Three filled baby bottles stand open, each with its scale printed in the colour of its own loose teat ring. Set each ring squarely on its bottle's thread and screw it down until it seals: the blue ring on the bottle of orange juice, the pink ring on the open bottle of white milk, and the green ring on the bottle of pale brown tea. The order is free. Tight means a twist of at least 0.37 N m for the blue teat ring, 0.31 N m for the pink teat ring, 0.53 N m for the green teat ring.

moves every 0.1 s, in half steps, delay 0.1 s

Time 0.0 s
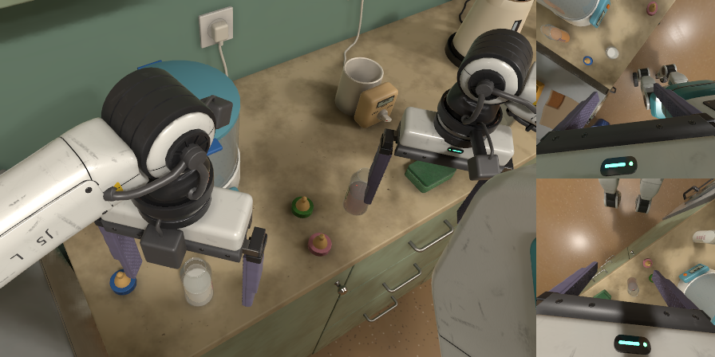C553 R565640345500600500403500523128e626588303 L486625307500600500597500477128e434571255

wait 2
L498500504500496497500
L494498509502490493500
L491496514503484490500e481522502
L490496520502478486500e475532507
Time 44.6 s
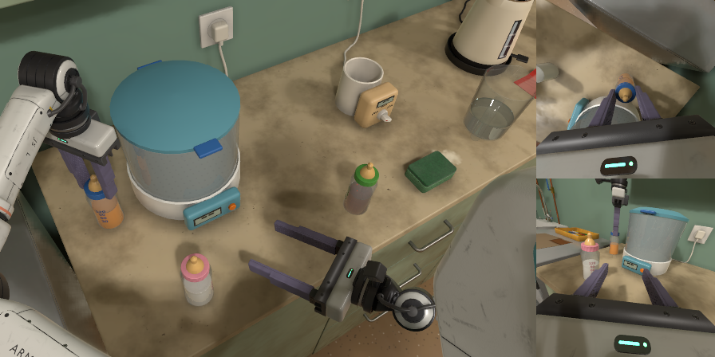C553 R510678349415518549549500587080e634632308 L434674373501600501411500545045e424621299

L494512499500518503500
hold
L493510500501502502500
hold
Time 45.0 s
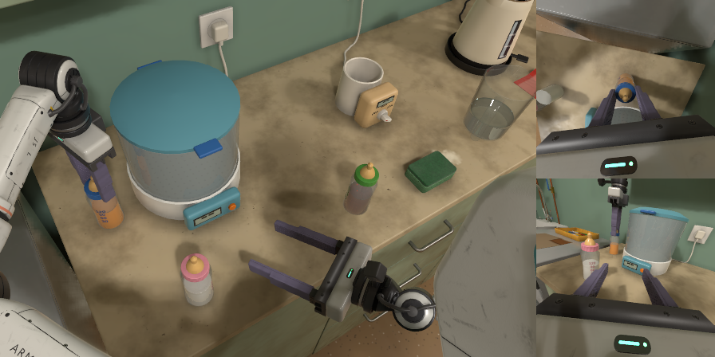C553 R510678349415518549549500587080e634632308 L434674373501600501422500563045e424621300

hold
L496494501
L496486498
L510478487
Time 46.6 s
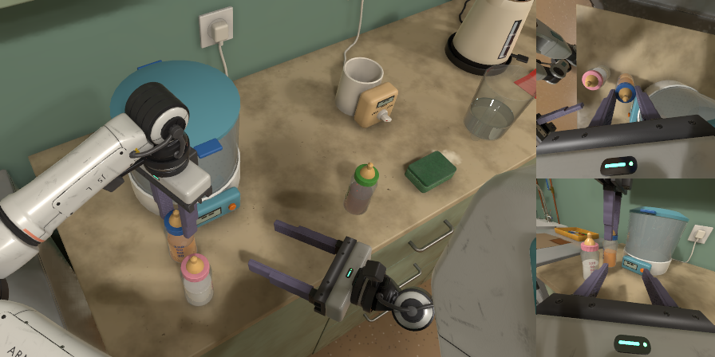C553 R510678349415518549549500587080e634632308 L476669353500600501423499564045e425621301

L575498513e541494554
L557500509
L539498508
L521500504
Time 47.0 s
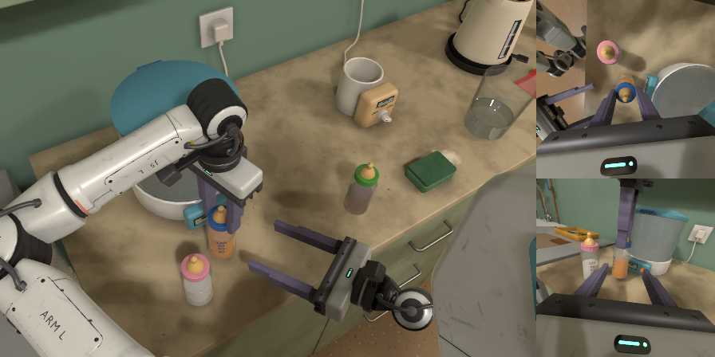C553 R510678349415518549549500587080e634632308 L493669356500600501423499564045e433620313

hold
hold
L500498500
hold
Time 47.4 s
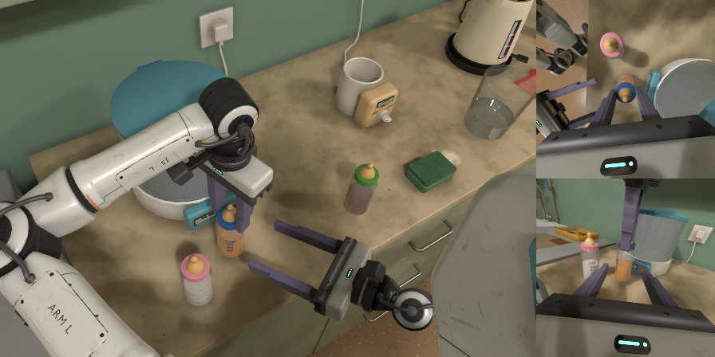C553 R510678349415518549549500587080e634632308 L495669356500600501423499564045e435620315

hold
R485504507
R468508514
R451512522
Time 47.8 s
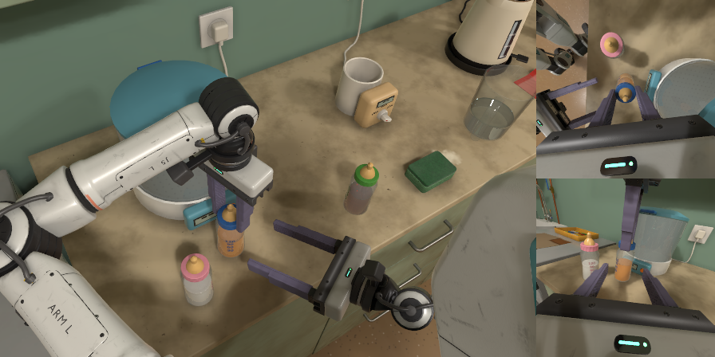C553 R509678349414518549549500587080e633632308 L495669356500600501423499564045e435620315

R445514527
R447512526
R453510524
R458508524
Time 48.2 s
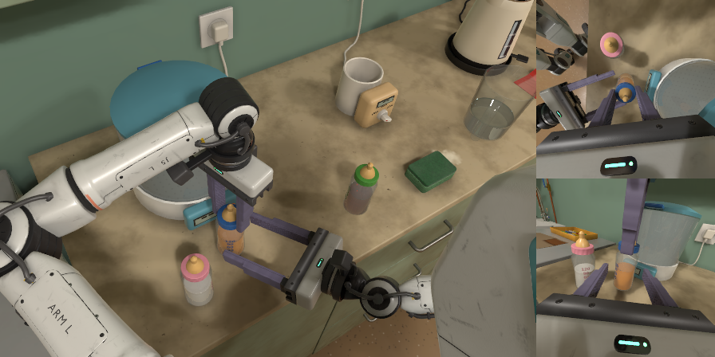C553 R497681355414518548549500587080e622637310 L495669356500600501423499564045e435620315

R461508522
R472506516
R483504511
R492502506
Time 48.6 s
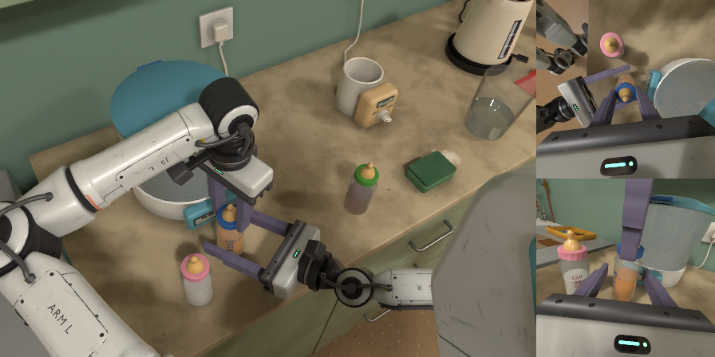C553 R489683359414518548549500587080e613640310 L495669356500600501423499564045e435620315

hold
hold
R502500499500500500460
R500500500500500500460
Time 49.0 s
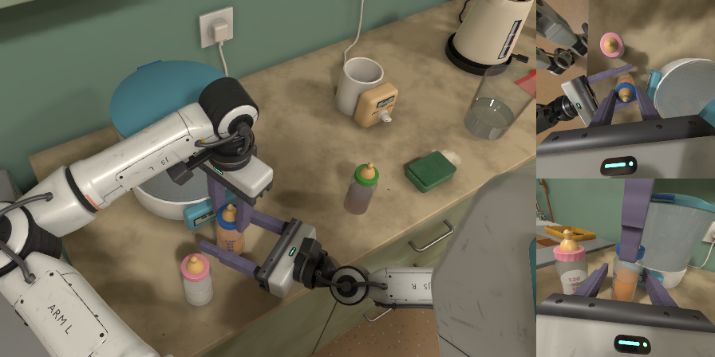C553 R488683360414518549549500587080e612641310 L495669356500600501423499564045e435620315

R500500500500500500460
R500500500500500500460
R500500500500500500490
R500500500500500500490
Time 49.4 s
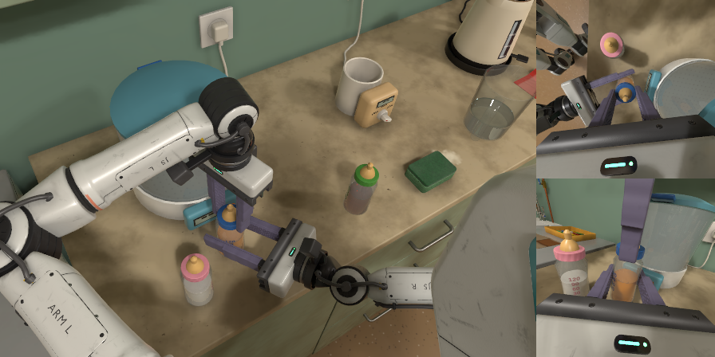C553 R488683360414518549549500587052e612641310 L495669356500600501423499564045e435620315

R500500500500500500490
hold
hold
hold
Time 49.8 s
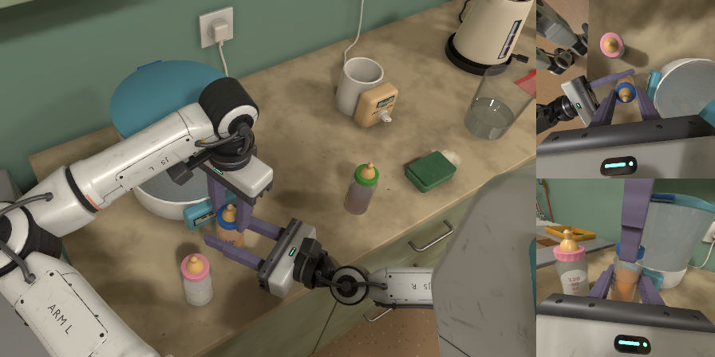C553 R488683360414518549549500587052e612641310 L495669356500600501423499564045e435620315

hold
hold
L500500500500528500500
L500500500501556502500
L500498500500574503500
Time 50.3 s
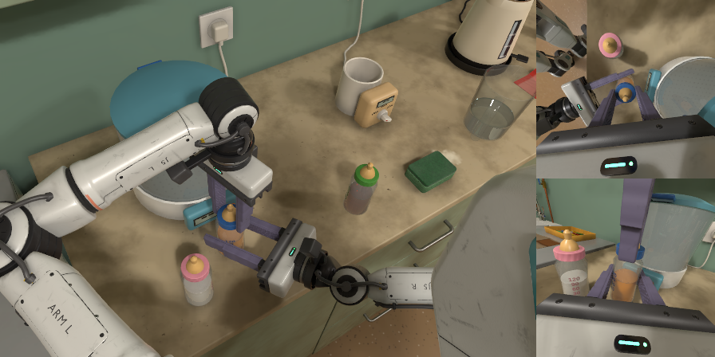C553 R488683360415518549549500587052e612641310 L495669356500600501429499570045e435620315

L500498500500584503500
L500498500501588502500
L500498500501588502500
L498500501501588502500
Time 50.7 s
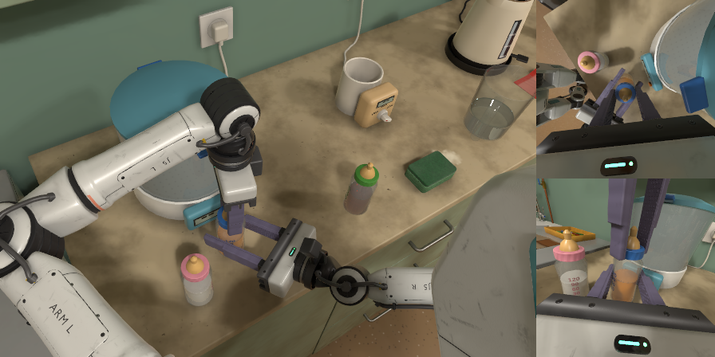C553 R488683360415518549549500587052e612641310 L495669356500600501482499598045e435621315

L500500503501588502500
L498498501501574502500e500494497
L500498500501558502500
L501498502500544500500
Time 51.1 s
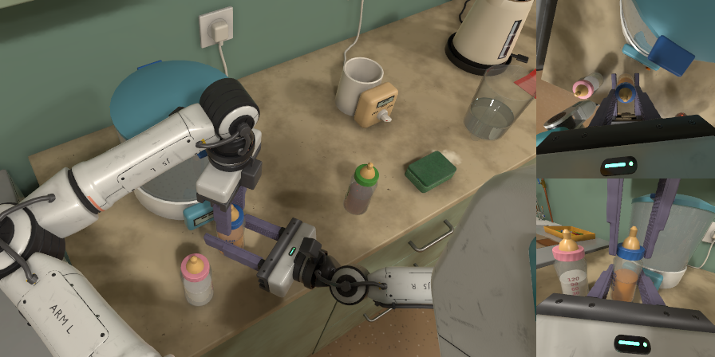C553 R488683361415518549550500587052e612641310 L495669356500600501543499590045e435621315

L501498502502536499500
L500498500503534500500
L500498500503532500500
L501498502500524500500
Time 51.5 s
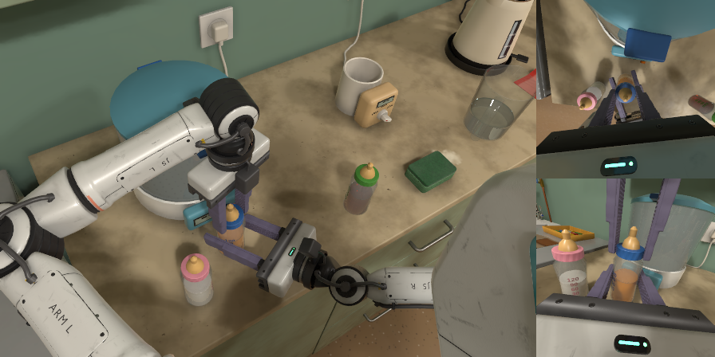C553 R488683361415518550550499586052e612640310 L495669356500600501567499574045e435621315

L501498502500518500500
L503498500502514499500
L503496500502512499500
L503496500500510497500
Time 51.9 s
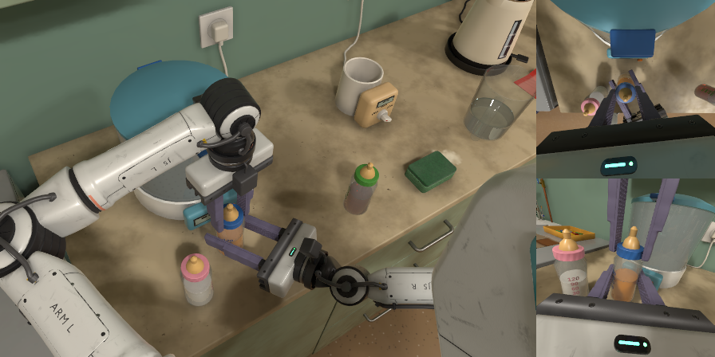C553 R488683360415518549550500587050e612640310 L495669356499600501577500564045e435621315

L503498500500512497500
L502498499500522497500
L502498499500530497500
L503496500500526497500
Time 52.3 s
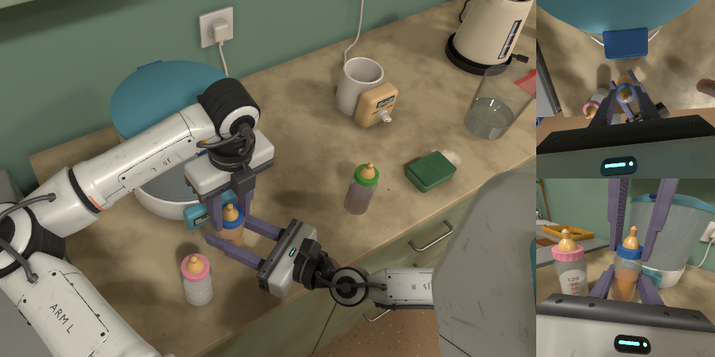C553 R488683361415518550551499586050e612640310 L495669356499600501582500557045e435621315

R500500500500500500500 L500498500500498500500
hold
hold
hold
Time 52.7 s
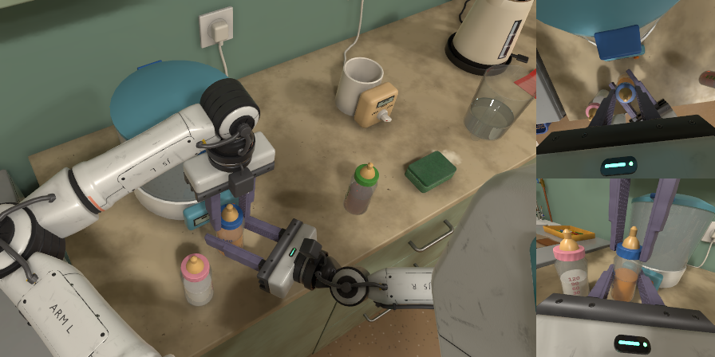C553 R488683360415518549550499587050e612640310 L495669356499600501586500551045e435621315

R500500503500504500490
R501500502500504500531
hold
hold
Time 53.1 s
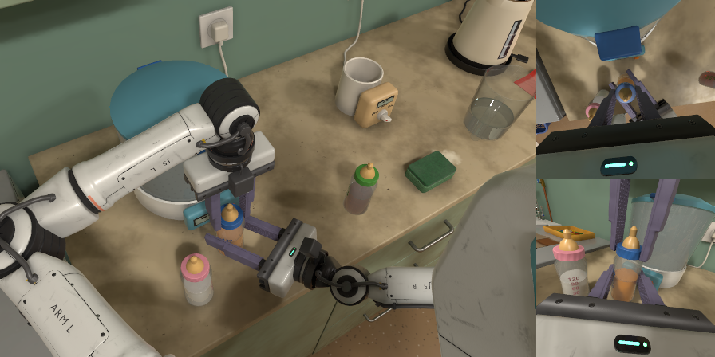C553 R488683360415519549550500587050e612640310 L495669356499600501586500551045e435621315

hold
hold
hold
hold
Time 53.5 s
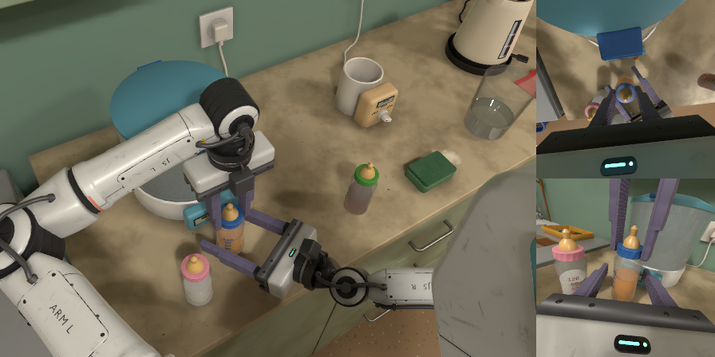C553 R488683360416519550551499586081e612639310 L495669356499600501585500553045e435621315

R512496493
R528494484
R546490475
R560486467
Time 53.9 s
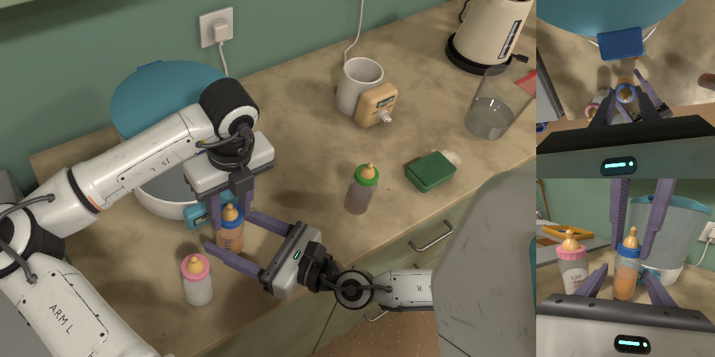C553 R491683359416519551551499586081e615638311 L495669356499600501585500553045e435621315

R566486462 L488500497
R565486463 L470500493
R551488471 L450498490
R534492479 L433498488
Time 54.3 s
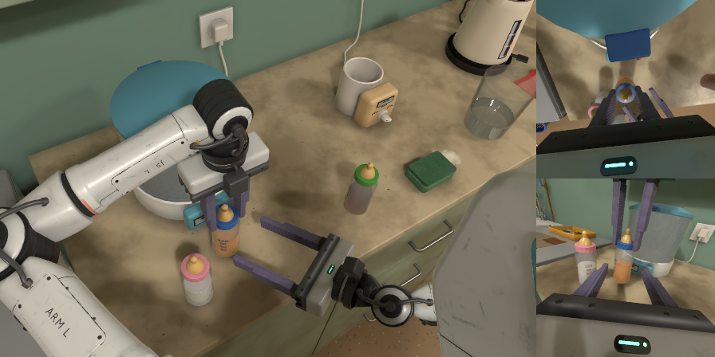C553 R505680351416519551552500586081e629634309 L492669356499600501585500553045e433621313

R517496489 L422498487
R505498496 L415498487
L415498494
L414498503
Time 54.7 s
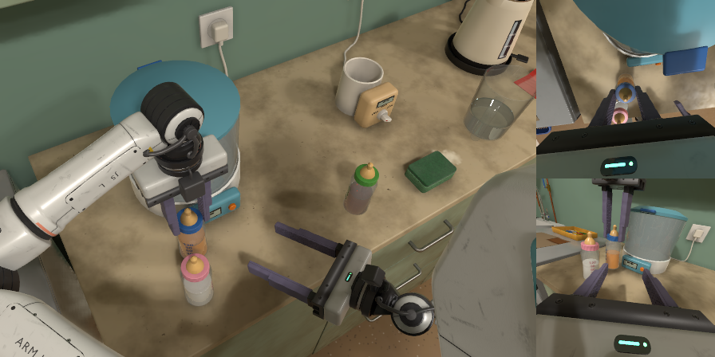C553 R510678348416519551551499586081e634632308 L475669353500600501585500553045e424621301

L415498514
L418498525
L424498536501498502500
L428498545501498502500
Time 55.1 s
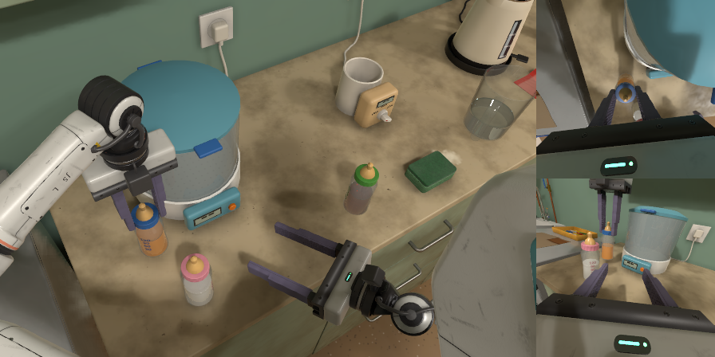C553 R510678348416519551551499586081e634633308 L457669356500600501585500553045e420621292

L435500550
L439500552
L442504549
L448508544
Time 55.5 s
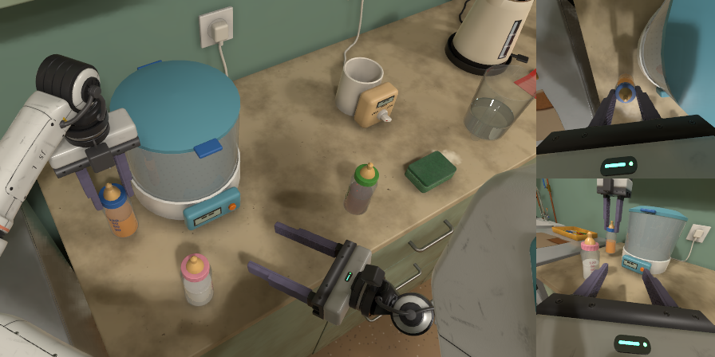C553 R510678348416519551551499586081e634633308 L442669366500600501584500554045e422621296

L466516531
L487524515
L496522505
L500512500
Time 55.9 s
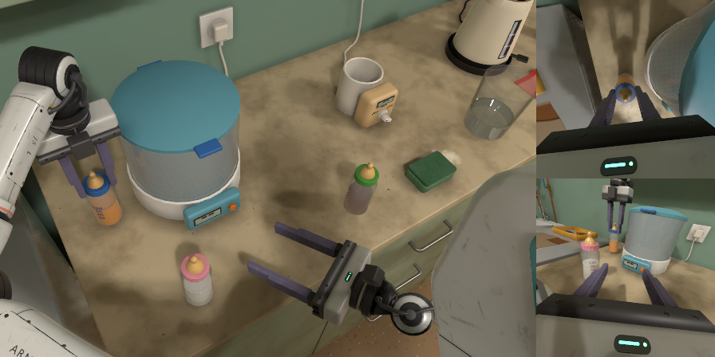C553 R510678348416519551551499586081e634633308 L434673373499600501584500554045e424622300

hold
hold
hold
L500500500500500500523
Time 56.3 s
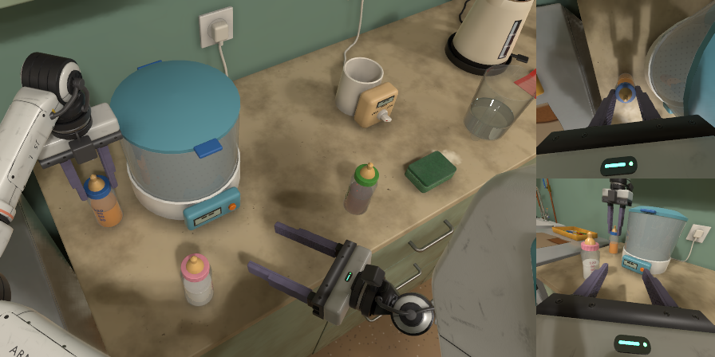C553 R510678348416519551551499586081e634633308 L434674373499600502584500553045e424622299

hold
hold
hold
hold
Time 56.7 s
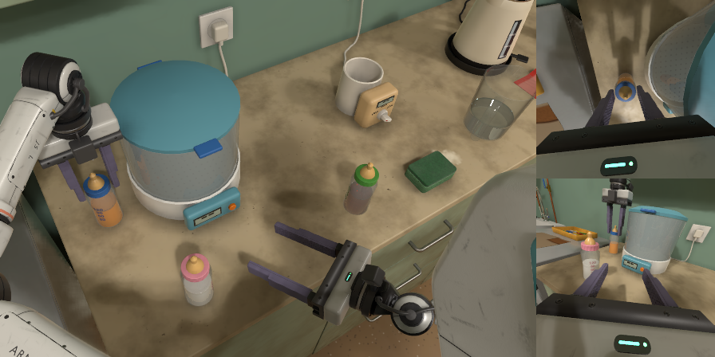C553 R510678348416519551551499586081e634633308 L434674373499600502585500553068e424622299

hold
L500494500504500502500
L500478500510500507500
L502458499520500513500
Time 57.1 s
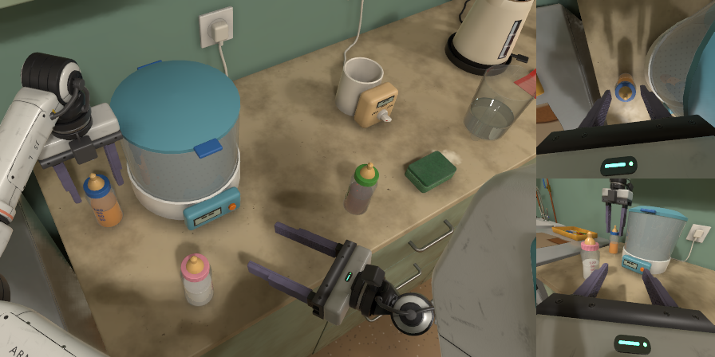C553 R510678348416519551551499586081e634633308 L434674373498600503585500553068e423622299

L502440499532500519500
L507436490532500519500
L517450467520500513500
L527468449509500506500
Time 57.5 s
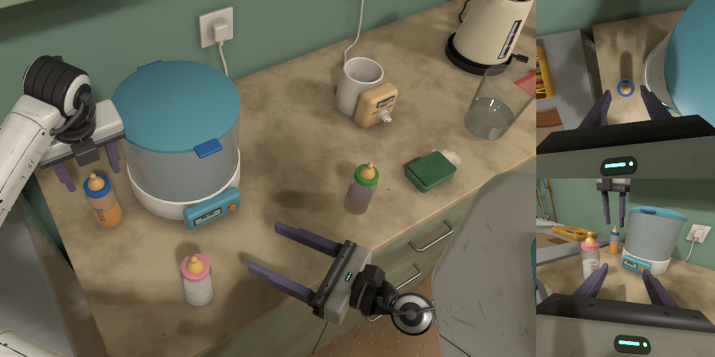C553 R510678348416518550551499586081e634633308 L434662372486596523584500554068e419620290

L531478439
L531484441
L523488457
L515494473
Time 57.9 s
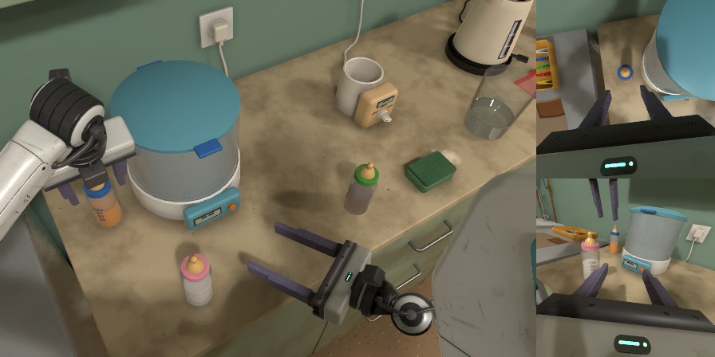C553 R510678348416518550551499586081e634633308 L441656360483595528584499554068e417619281

hold
L500500497
hold
hold
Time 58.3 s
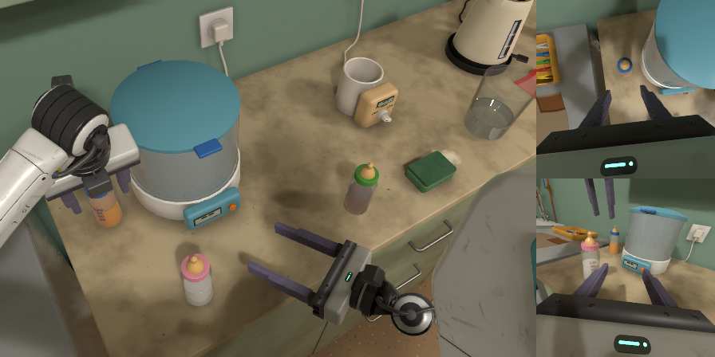C553 R510678348416519551551499586081e634633308 L442655356484595527584499554068e416619279

hold
hold
hold
hold
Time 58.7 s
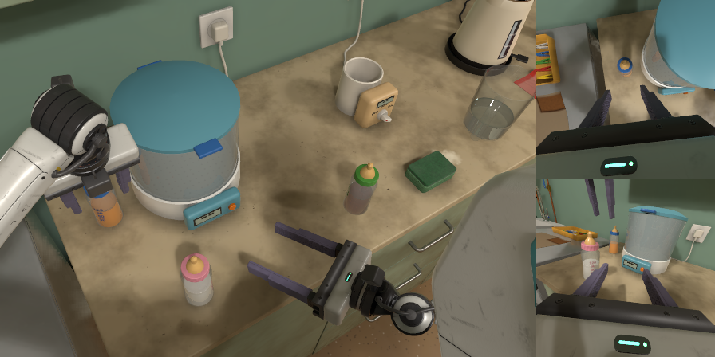C553 R510678348416519551551499586081e634633308 L442655356484595527584499554068e416619279

hold
hold
hold
hold
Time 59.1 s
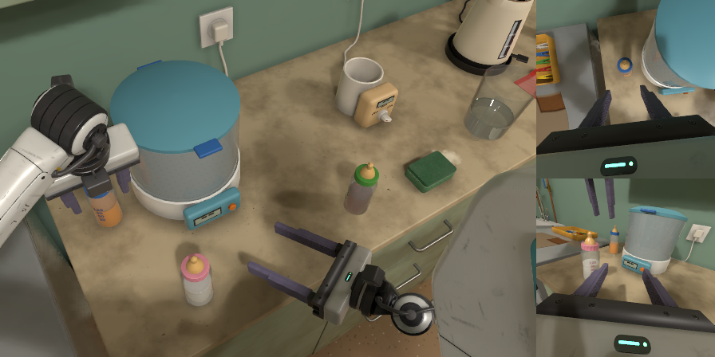C553 R510678348416519551551499586081e634633308 L442655356484595527584499554068e416619279

done
